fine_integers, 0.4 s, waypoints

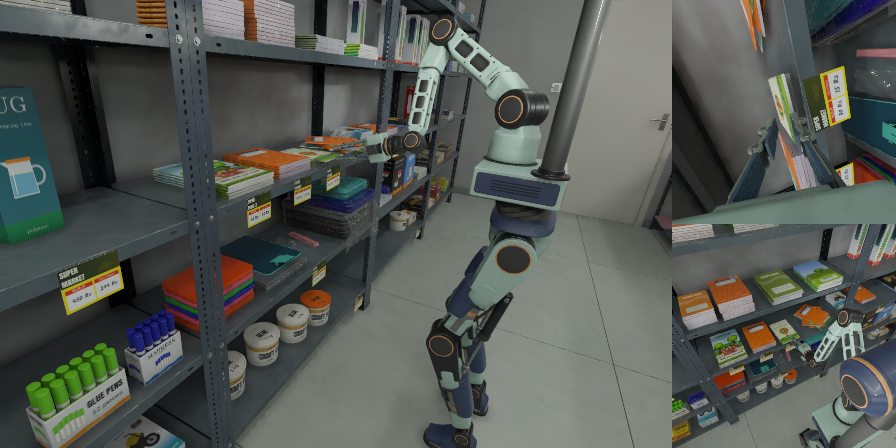R 600 5 992, 97 4 -25, -25 -3 -97, 24. Base. Camera -66 1200 1263, 45 -81 -38, -86 -51 5
60013,488,99192,-14307,13469,-10575,2402,0,0,0

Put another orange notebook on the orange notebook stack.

65777,1246,99279,-14403,13686,-10329,2402,8,-14,0
